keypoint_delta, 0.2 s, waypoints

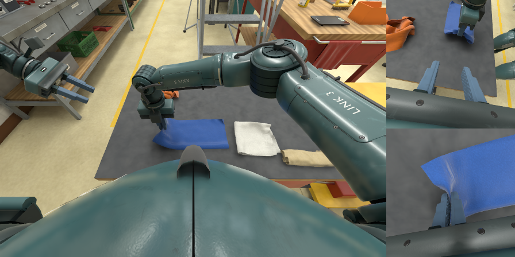R -116 447 331, 4 100 0, 100 -4 2, 5. L -343 313 361, 76 64 0, 0 0 -100, 40. Base. Head 0 54. Camera 1299, 0 81 58, 100 0 0

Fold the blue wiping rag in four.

R525480502489498499480501498 L500500500 B500500500
